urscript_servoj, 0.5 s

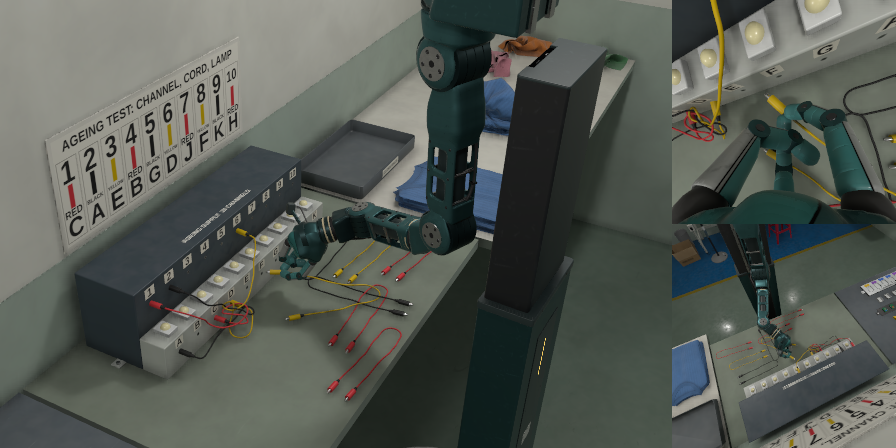R joints 20 -11 86 78 -50 68, 446 3 855, 54 12 -83, -59 -65 -48, 13, tips 0 29 104, 8 5 150, -6 3 149. Torso joints 823. Base. Camera -469 1339 2009, 42 -73 -53, -86 -52 3
servoj([0.3443, -0.1957, 1.4969, 1.3613, -0.8706, 1.1934])
rq_move(232)
set_thumb([0.000, 0.029, 0.104])
set_index([0.008, 0.005, 0.150])
set_middle([-0.006, 0.003, 0.149])
set_torso([0.823])
set_base([0.000, 0.000, 0.0000])

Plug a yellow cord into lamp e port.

servoj([-0.2577, -0.2927, 1.6094, 1.4650, 0.0668, 1.2513])
rq_move(237)
set_index([-0.003, -0.002, 0.142])
set_middle([0.005, -0.003, 0.141])
